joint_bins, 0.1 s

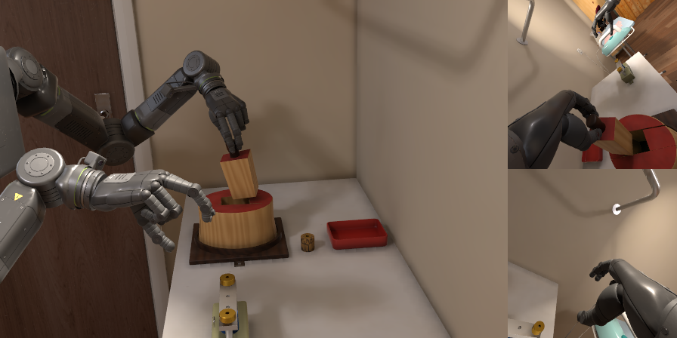R joints 35 33 -48 133 -14 -82 57, 484 -122 281, 64 0 -77, 77 0 64, 70, tips 15 4 125, 23 89 126, 6 89 125, -10 40 66, -22 39 59. L joints 20 42 17 102 83 -91 -54, 448 361 249, 30 -14 -94, -45 85 -27, 18, tips 15 -28 124, 23 -63 125, 6 -61 125, -10 -43 56, -22 -42 50. Torso joints 339. Base. Camera 743 -854 653, -19 92 -35, 98 18 -6

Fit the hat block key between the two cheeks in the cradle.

128 128 128 128 128 128 128 187 128 128 128 128 128 128 128 128 128 128 128 128 128 128 128 127 127 129 129 127 129 131 7 128 128 128 128 128 128 128 128 128 128 128 128 128 128 128 128 128 128 128
